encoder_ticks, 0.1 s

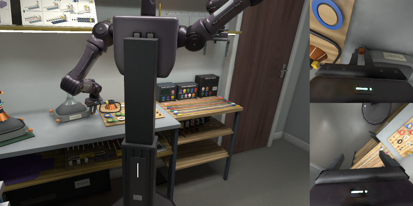R joints 27 135 -4 135 -77 47 139, 287 -361 506, 0 0 -100, 19 98 0, 110. L joints -31 26 14 102 -26 -59 78, 329 443 44, 21 27 -94, -77 64 0, 18. Torso joints 899. Base. Camera -996 -175 661, 93 11 -36, 13 -99 3
2358,3579,1997,3582,1173,2579,3626,110,1695,2342,2211,3204,1756,1382,2931,18,899,0,0,2048

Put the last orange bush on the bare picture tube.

2359,3578,1995,3583,1174,2577,3626,110,1696,2339,2216,3209,1749,1377,2933,28,899,0,0,2048
